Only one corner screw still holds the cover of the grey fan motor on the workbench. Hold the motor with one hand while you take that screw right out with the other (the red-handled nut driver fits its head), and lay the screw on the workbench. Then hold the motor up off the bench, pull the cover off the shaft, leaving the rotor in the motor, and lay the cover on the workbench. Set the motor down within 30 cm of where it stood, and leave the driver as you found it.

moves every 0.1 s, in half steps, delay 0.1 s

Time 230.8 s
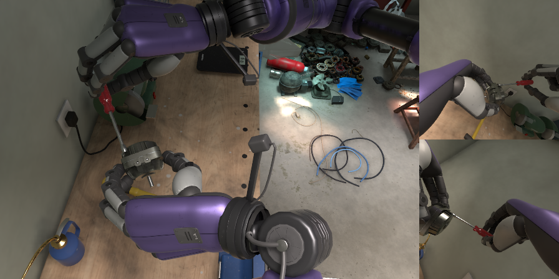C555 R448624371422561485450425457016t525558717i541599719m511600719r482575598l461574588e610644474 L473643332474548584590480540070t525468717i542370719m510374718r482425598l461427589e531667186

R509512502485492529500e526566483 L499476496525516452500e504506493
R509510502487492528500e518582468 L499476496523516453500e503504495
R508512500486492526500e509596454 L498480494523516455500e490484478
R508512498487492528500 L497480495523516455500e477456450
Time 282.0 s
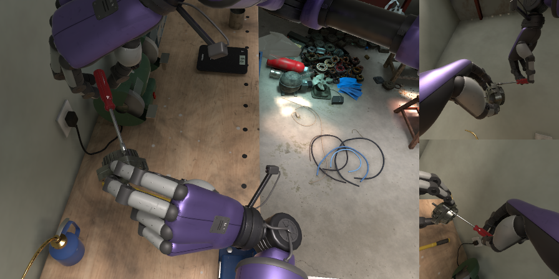C555 R448623371477594526409489459016t526558717i541599719m510600719r482575598l461574588e560615448 L465648331412512545535582546070t526468718i542370719m511374719r482425598l461427589e527660196

R504508501487494507500 L503494503500502500500
R510502497491496513500 L507492502504504491500
R512500497492496517500 L509490504509506479500
R512502499490492523500 L512486505515510463500e505510486
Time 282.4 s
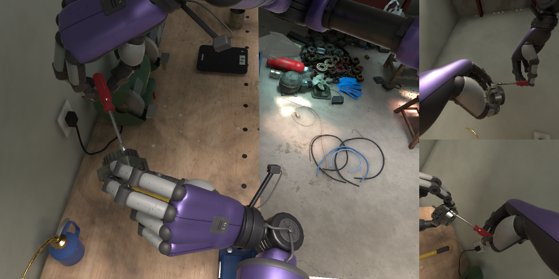C555 R447625371468593516413478456016t526558717i541599719m510600719r482575598l461574588e569622455 L465648331414517548542577548070t526468718i542370719m511374719r482425598l461427589e528661195

R515502500487490528500 L514484505521514453500e506510482
R518504504483490531500 L516480504524516448500e505510478
R517504502483490531500 L516480504525516446500e505512480
R515506502485490531500 L513478503523516446500e506512482
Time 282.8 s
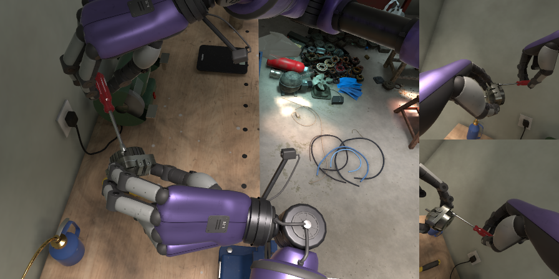C555 R448625371447585505423455454016t526558717i541599719m510600719r482575598l461574588e585632465 L469648332431538562572546552070t526468718i542370719m511374719r482425598l461427589e529664191

R513506503485490529500 L511476501524516448500e506510482
R513508501483490529500 L510476499524516448500e506510482
R513508501483490531500 L508476498524516450500e504508482
R511508503485490531500e554542510 L506476498523516453500e504506484
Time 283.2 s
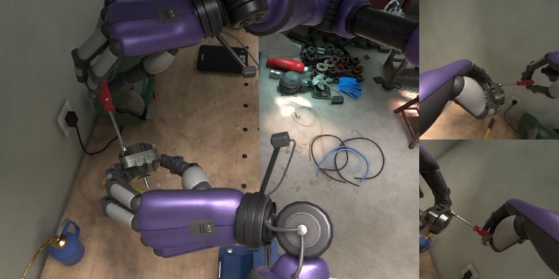C555 R448624372429570492440434455016t526558717i541599719m510600719r482575598l461574588e603642472 L472645333458549576588503547070t525468718i542370719m511374719r482425598l461427589e530666188

R511510503487490528500e544542503 L506476498523516453500e505508488
R511508501486490526500e534556489 L503476497523516455500e504506493
R511510501486492526500e523570479 L501478498522514457500e505506495
R508510500486494526500e519576470 L499478496521514455500e504506499
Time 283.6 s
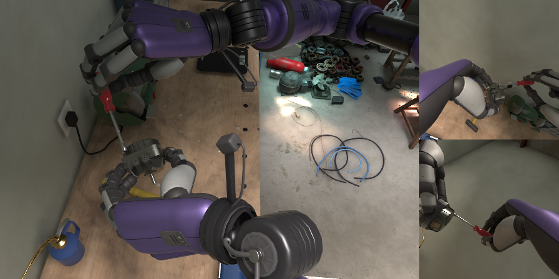C555 R449624372418555482456421458016t526558717i541599719m510600719r482575598l461574588e613648474 L473642333482547586588468536070t525468718i542370719m511374719r482425598l461427589e531667187

R508514500487492528500e513590457 L499480496523516453500e496492486
R508514500487490530500 L497480495526518450500e481466458
R506514500485492531500 L494480493526518450500e471444435
R504514499485492529500 L491478490526518450500e474446443
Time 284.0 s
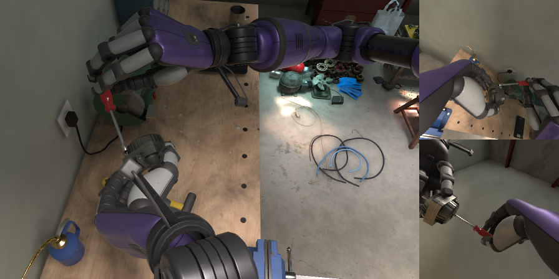C555 R449625373410533472478410464016t526558717i541599719m510600719r482575598l461574588e622666467 L474639333508534594571432519070t526468718i541370719m511374719r482425598l461427589e530665184

R503514497485492529500 L489476489525518448500e482456457
R506512498485492529500 L489478490525518448500e492480486
R504512499485492531500 L487482491526516450500e500504516
R502512499485492531500 L488486493526516450500
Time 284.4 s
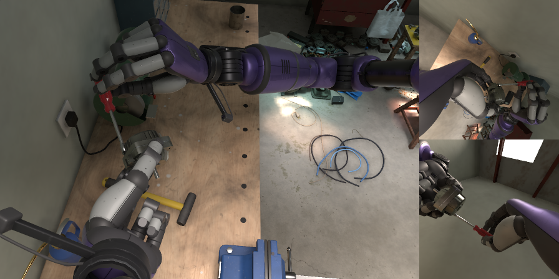C555 R450626373407505463505404474016t527558717i541599719m510600719r482575598l461574588e624690448 L473634330531506595534406495070t526468718i542369719m511374719r482425598l461427589e527658175

R500512500485492529500 L486490495528516449500
R500510500485492529500 L486494495527516447500
R498508501485490529500 L489496497527516447500
R496508499487490528500 L491496496528514449500
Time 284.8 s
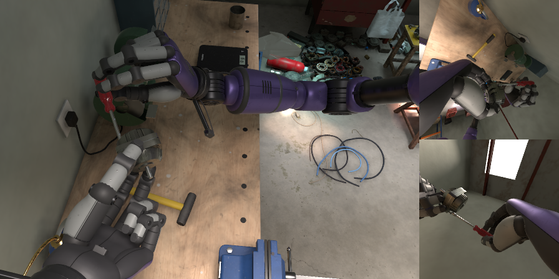C555 R450626373412479458529405486016t526558717i541599719m510600719r482575598l461574588e617700434 L470632328539475589492403476070t527468718i542369719m511374719r482425598l461427589e529663185

R496508499487490528500 L491498498527514447500t504450487
R498506499486492526500 L491498498527512452500
R497504497489494521500 L494500500522510459500
R499502496493496514500 L498498501516508473500
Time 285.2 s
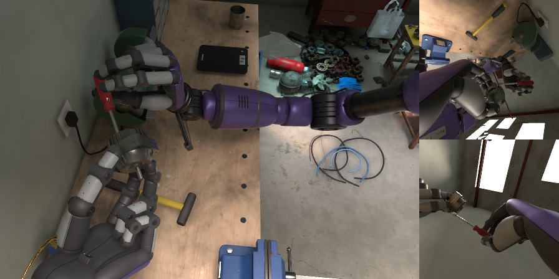C555 R449627374421458456549413497016t526558717i541599719m510600719r482575598l461574588e606703422 L466631327533448579456418464070t526468718i542369719m511374719r482425598l461427589e532668195

L504494501509504487500
R504494499500498500500
L508492498501498502500
R504498499501500498500
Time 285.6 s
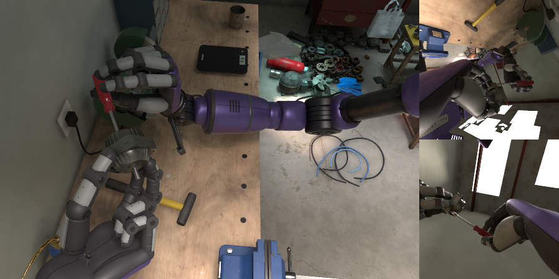C555 R449627373423454455552414499016t527558717i541599719m510600719r482575598l461574588e603703420 L466631327531443576451422462070t526468718i542369719m511374719r482425598l461427589e532669198

R502500499501502498500
L502496501
hold
hold
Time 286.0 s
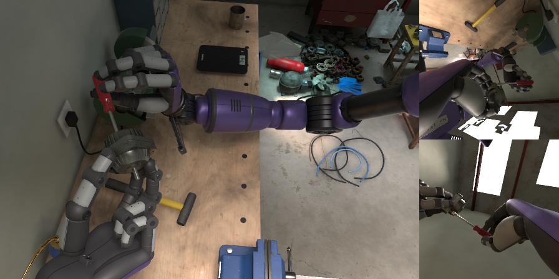C555 R449627373423456455551414498016t527558717i541599719m510600719r482575598l461574588e604703421 L466631327531444577451422462070t526468718i542369719m511374719r482425598l461427589e532668198

R502496501 L504496499
R501496504
R502496506
R501496504t506545482m500482492
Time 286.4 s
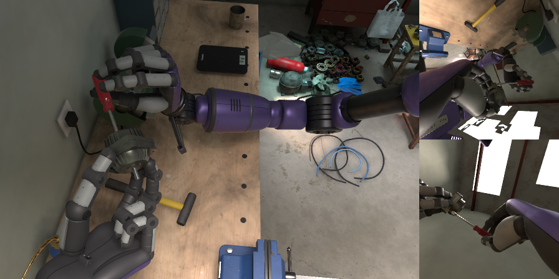C555 R449627374423456455551414498016t527558717i541599719m510600719r482575598l461574588e603702421 L466631327531444577451422462070t526468718i542369719m511374719r482425598l461427589e532669197

R501496504
hold
R503496503
hold
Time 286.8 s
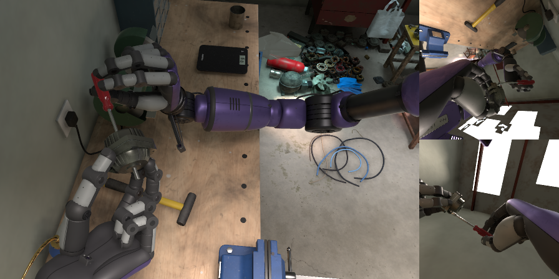C555 R448627374423456455551414498016t527558717i541599719m511600719r482575598l461574588e603702421 L466631327531444577451422462070t526468718i542369719m511374719r482425598l461427589e532669198

hold
hold
R502498501501502496500
R503498503503504489500 L506494500499498502500
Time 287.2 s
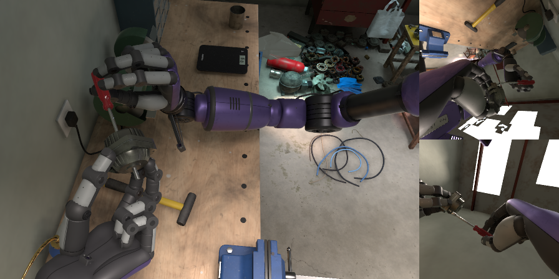C555 R448627375422456455550414498016t527558717i541599719m511600719r482575598l461574588e603702421 L466631327531444577451422462070t526468718i542369719m511374719r482425598l461427589e532669198

R505494503508506481500 L511492501492494519500
R507488502512508476500 L515488502483488538500
R509486502515508471500 L517484502478486551500
R510484499516510467500 L519488503474484557500
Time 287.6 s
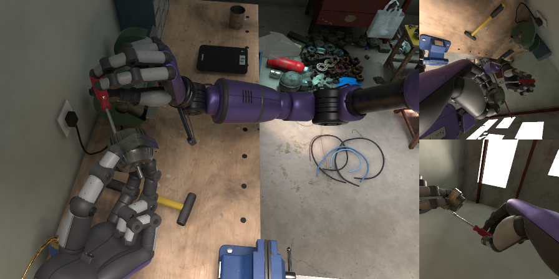C555 R447627375414475456533406488016t527558717i541599719m511600719r482575598l461574588e613700432 L468631328536459584474409467070t526468718i542369719m511374719r482425598l461427589e531667190

R510484499516512467500 L520490505472482557500
R510484497514510467500 L520492505474482557500
R509484496514510467500 L520494505474484557500
R505482497517510469500 L518496506474484557500
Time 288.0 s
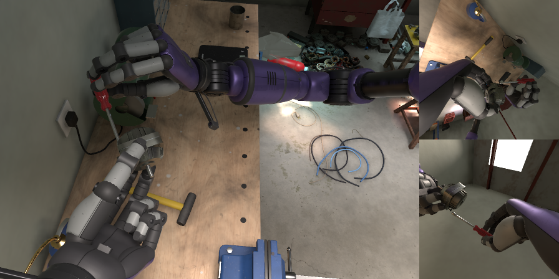C555 R447626374407504462505403476016t527558717i541599719m511600719r482575598l461574588e622691447 L472633330535493593519403486070t526468718i542369719m511374719r482425598l461427589e528661178

R506482498517510469500 L519498508475484554500
R506480498517510469500 L519500508475484554500
R505482495517508469500 L519504508475484554500
R503480497515508469500 L517504508476484552500
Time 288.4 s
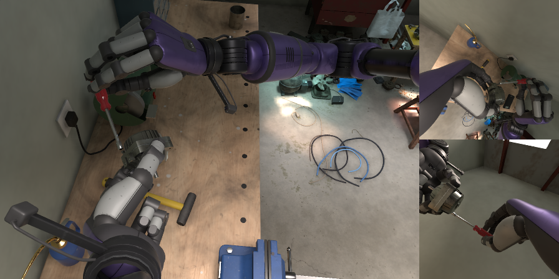C555 R447625374409528471482407466016t527558717i541599719m511600719r482575598l461574588e622677459 L473636331521520596554416505070t525468718i542370719m511374719r482425598l461427589e526656172

R504484499515508469500e452384554 L515508509476486550500e486470502
R504484499515508469500e448398537 L513508509477488547500e486472508
R503484495515506471500e440412522 L510508508479488545500e490480515
R498482494514502474500e436428509 L510508508480488542500e491486521
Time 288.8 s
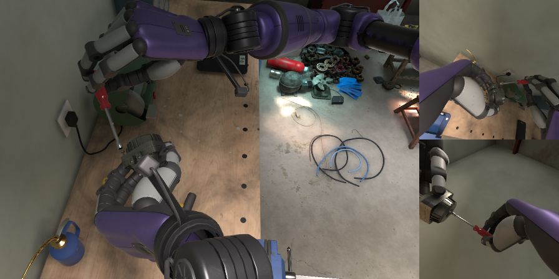C555 R446625374418554483456420459016t527558717i541599719m511600719r482575598l461574588e613650473 L474639332495541591582450527070t525468717i542370719m511374719r482425598l461427589e523649172

R498484492514500476500e430446494 L508510508480488542500e494490522
R498482492516502475500e424454485 L506510509480488541500e494492524
R497480490517504477500 L506512507480488541500e495492526
R499478488519504476500 L503514503480486542500e495494528
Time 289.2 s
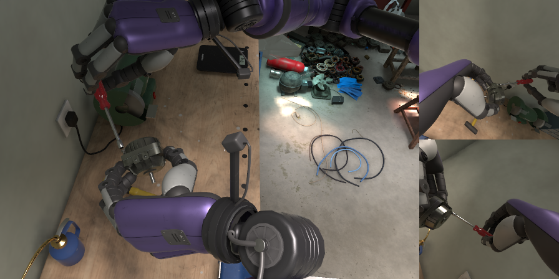C555 R445624373428569491442434452016t527558717i541599719m511600719r482575598l461574588e605641473 L473642333475549584590479539070t525468717i542370719m511374719r482425598l461427589e521646176

R498478486520506474500 L503514503479486547500e496496532
R498476486521510472500 L502516506476484552500e495492536
R500478485523512471500 L500516506475482554500e494490541
R502478485524514473500 L495516505475482554500e495490545
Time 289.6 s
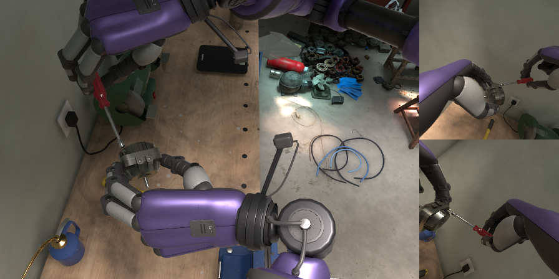C555 R445621372447584509425459448016t527558717i541599719m511600719r482575598l461574588e582627465 L471645333444545569582527550070t524468717i542370719m511374719r482425598l461427589e520643186

R505480486524516473500 L492516502475482554500e497494542
R505480488524520473500 L490514501475484554500e510524537
R506482490522524474500 L490512501477484554500e526566526
R508484492521524476500 L491512498478484551500e537588513
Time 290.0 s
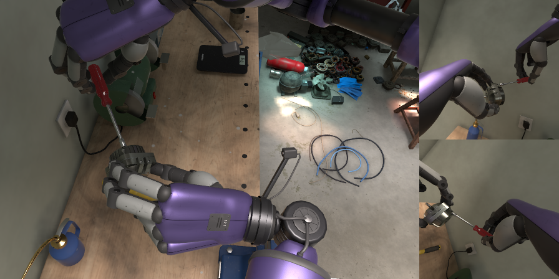C555 R447619372468590529412484455016t527558717i541599719m511600719r482575598l461574588e563615452 L467647332420527553556566550070t524468717i542370719m511374719r482425598l461427589e521647195

R509490494517520479500 L495508495483488544500t507450487i497527495e537582507
R507492496511514487500 L497504497490492532500e531562498
R506494498505508495500 L500500500496498516500
hold
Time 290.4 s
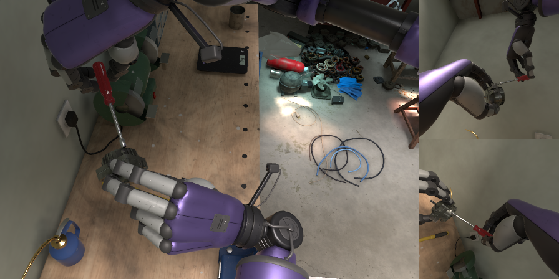C555 R448618371483590540407498465016t527558717i541599719m511600719r482575598l461574588e554607442 L464648331411512545534582545070t525468718i542370720m511374719r482425598l461427589e527659196

hold
R504498499501498502500
R503498497 L504498499502500499500
R505498495
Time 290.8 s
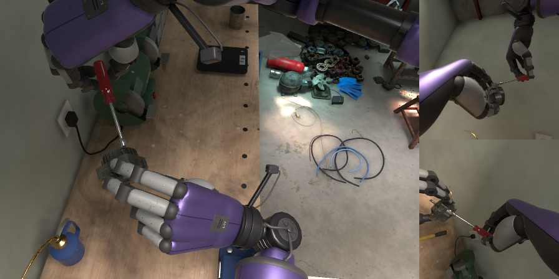C555 R448618372482590540407497464016t527558717i541599719m511600719r482575598l461574588e554607443 L465648331412512545535582546070t525468718i542370720m511374719r482425598l461427589e527659196

R508496492503502503500
R510494489503504505500 L506494500
R510496489
R508500492501500502500
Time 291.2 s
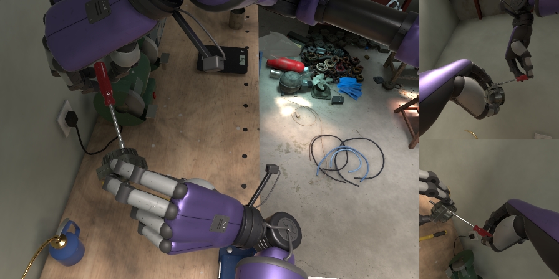C555 R449617370480589542406495466016t527558717i541599719m511600719r482575598l461574588e554607442 L465648331412512545535582546070t525468718i542370720m511374719r482425598l461427589e527659196

R505506497499498502500
R502510499497498503500 L502496501
R501508502497498505500
R501506502495496503500
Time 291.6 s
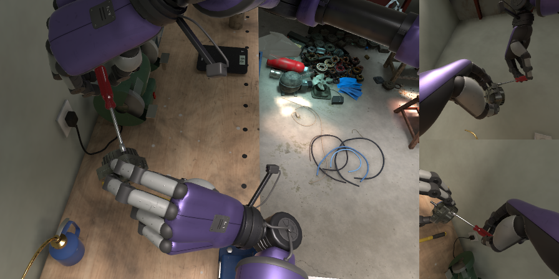C555 R449619370478589541407493465016t527558717i541599719m511600720r482575598l461574588e555609443 L465648331412512545535582546070t525468718i542370720m511374719r482425598l461427589e527660196

R502508506490494501500m499481490
R498512509484492500500 Lt508449487i497527494
R497516511479492499500
R497518511479492499500
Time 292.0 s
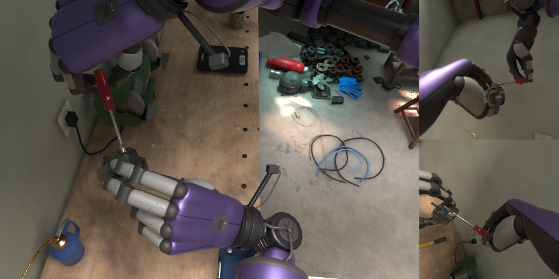C555 R448622370476592532408489461016t527558717i541599719m511600719r482575598l461574588e558613447 L465648331412512546535582546070t525468718i542370720m511374719r482425598l461427589e527659196

R502512506483494505500
R505506503489496511500 L506494498503500497500
R509500502492496517500 L508492500509504487500
R511498503492494519500 L513490501514508474500
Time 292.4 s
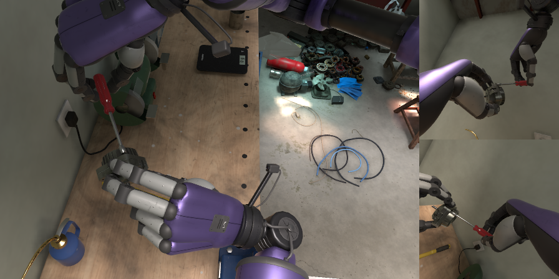C555 R447625371469593519411479459015t527558717i541599719m511600719r482575598l461574588e567621454 L465648331413515547539579547070t525468718i542370720m511374719r482425598l461427589e527660195

R513498503490492523500 L515486500518512460500
R514502505487492528500 L516482500522514451500e506514478
R514504507485492531500 L516480500525516448500e505512478
R512504507486490533500e572550537 L515480500525516448500e505512480
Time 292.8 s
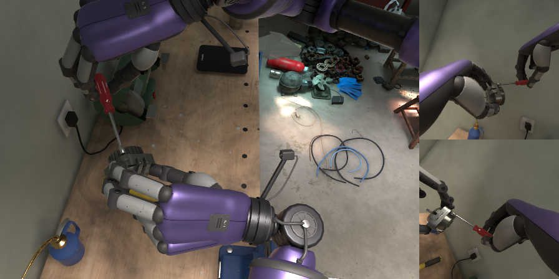C555 R448624371453588511419462457015t527558717i541599719m511600719r482575598l461574588e577627461 L468647332426534558565556551070t525468718i542370720m511374719r482425598l461427589e529663193

R510504506485490531500 L512480499524516450500e508512481
R512506505485490531500 L509478496524514450500e508512481
R512506505485490531500 L509478494524514450500e506510484
R512506507485492531500 L507478494523514453500e504510484
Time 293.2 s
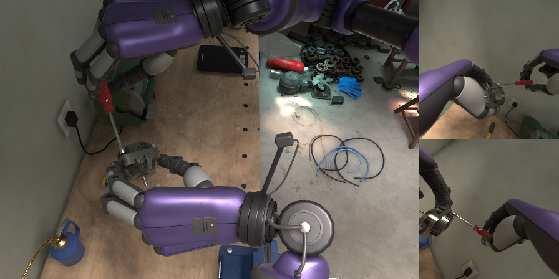C555 R448624371431572496436437456015t527558717i541599719m511600719r482575598l461574588e600638472 L471645333455549575588508548070t525468718i542370720m511374719r482425598l461427589e530666189

R510508508485492529500e549548506 L505480495521514455500e505508488
R507510504486492526500e538550496 L502482493520514458500e506508490
R505508505488492526500e527564485 L500480494520512459500t509450487m499522493e506508492
R507508502490494523500e518580473 L500484494518512460500e505508497
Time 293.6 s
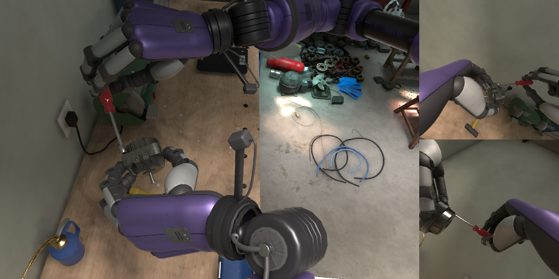C555 R449624372418555485454421459015t527558717i541599719m511600719r482575598l461574588e614648474 L473641333481547586588470536070t526468718i542370720m511374719r482425598l461427589e531668188

R505508505488494524500e515590461 L498486494520512459500e504508501
R505508505486494526500e512600451 L496484493522512457500e496494486
R505510503487492528500e510612435 L494486491523514453500e481466460
R504512501485492531500e505626416 L491486490522516451500e471444437
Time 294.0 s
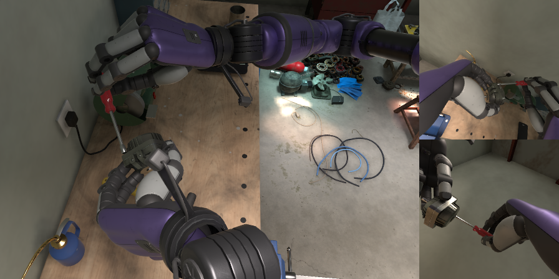C555 R450625372411539477471412464015t527558717i541599719m512600719r482575598l461574588e620661469 L474639333502538593577440523070t527468718i542370720m510374719r482425598l461427589e532668187

R502512501483494531500 L491486488524516448500e469436432
R502514501483494529500 L488486487524516448500e479454452
R501512502485494529500 L486488487524516450500e493486489
R501510502485492529500 L485492490524516450500
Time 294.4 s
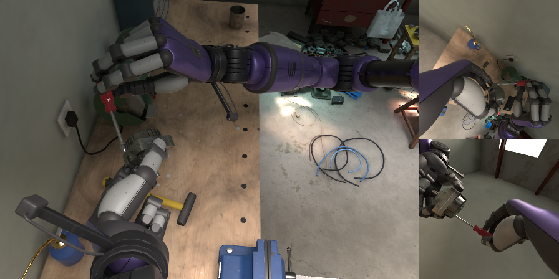C555 R450625372406512466498404473016t527558717i541599719m512600719r482575598l461574588e625691448 L473634331527512596543410499070t527468718i542369720m510374719r482425598l461427589e526658175

R499510502483492529500 L485496491524516448500t505450487
R497512503483492529500e452566391 L486500493525516448500
R494510502483492529500e443552395 L486500495526514450500
R494508502485492529500e434534408 L488502495524514450500
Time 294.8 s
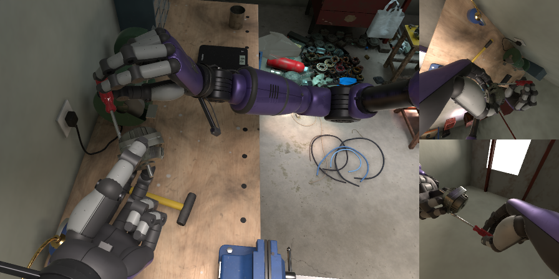C555 R450626373409489461519403483015t527558717i541599719m512600719r482575598l461574588e622702433 L471632329537486592508402482070t527468718i542369720m510374719r482425598l461427589e528662180

R494508502485492529500e427520420 L491504496524514448500
R494508500485492529500e420508426 L489506499525514448500
R493506498486492526500 L491506498525512452500
R493502496489494521500 L496506499521510461500
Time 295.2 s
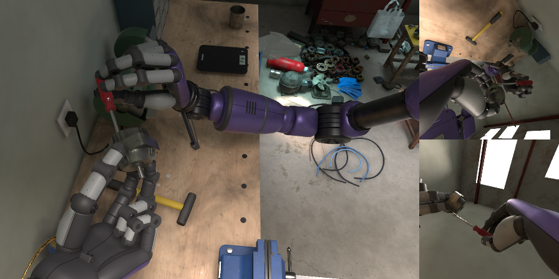C555 R450627374417464458542410495016t527558717i541599719m512600719r482575598l461574588e612709416 L467631327535455582466412467070t527468718i542369720m510374719r482425598l461427589e530666191

R497500495493494512500 L500502500514508474500
hold
R502494499499500498500
L509496502499498502500
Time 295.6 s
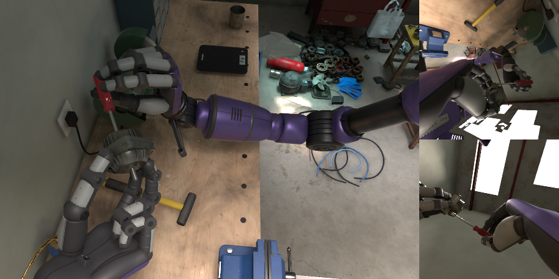C555 R449627373422454457551414500016t527558717i541599719m512600719r482575598l461574588e604708409 L466631327531443576451422462070t527468718i542369720m511374719r482425598l461427589e532668199

hold
hold
hold
L504496501
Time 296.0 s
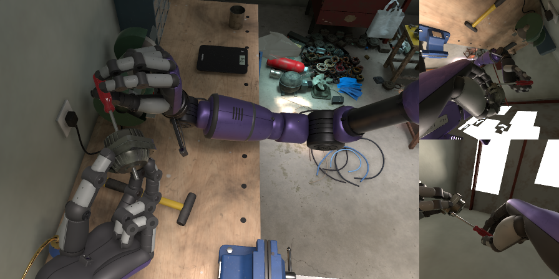C555 R449627373422455457550413500016t527558717i541599719m512600719r482575598l461574588e604709409 L466631327531444577451422462070t527468718i542370720m511374719r482425598l461427589e533669198

R500496500 Lt504450487
hold
hold
R504498501498502501500
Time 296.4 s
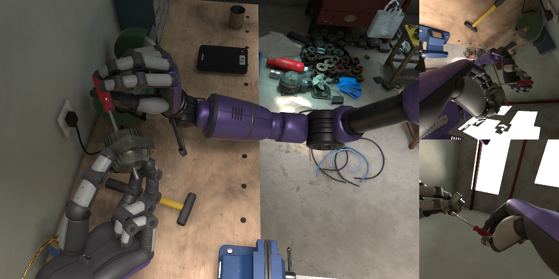C555 R449627373422455457550413500015t527558717i541599719m512600719r482575598l461574588e604708409 L466631327531444577451421462070t526468718i542370720m511374719r482425598l461427589e533669198

R504496501
Ri495476490
R502496501
R501496504
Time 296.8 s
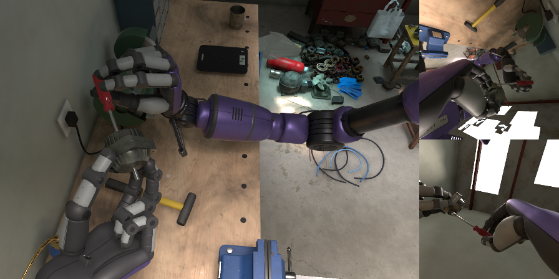C555 R449627373422455457550413500016t527558717i541599719m512600719r482575598l461574588e604709409 L466631327531444577451422462070t526468718i542370720m511374719r482425598l461427589e533669198

R501494504
R501494504
R501496504
hold
